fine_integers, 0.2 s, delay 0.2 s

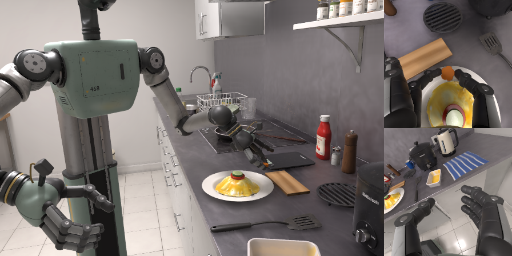R 661 -345 226, 63 64 -44, 59 -76 -25, 53, tips 0 -36 145, 23 34 147, 0 35 147, -23 35 146. L 574 344 106, 61 27 -75, 37 -93 -3, 24, tips 0 22 145, 23 -96 135, 0 -20 147, -23 -99 133. Base. Camera 1161 -569 531, -70 67 -25, 70 71 -5
66121,-34467,22632,-22127,-5690,-12249,5285,0,-3569,14471,2303,3415,14676,0,3486,14667,-2303,3481,14638,57386,34434,10583,-27495,-5109,-10310,2364,0,2172,14500,2303,-9599,13491,0,-1962,14687,-2303,-9870,13273,0,0,0

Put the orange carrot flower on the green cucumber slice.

66141,-34405,22646,-22140,-5692,-12248,5291,0,-3570,14467,2303,3450,14680,0,3531,14661,-2303,3471,14645,50189,29500,10582,-26620,-7096,-9837,913,0,1992,14501,2303,-9934,13199,0,-1584,14525,-2303,-9888,13270,0,-1,1
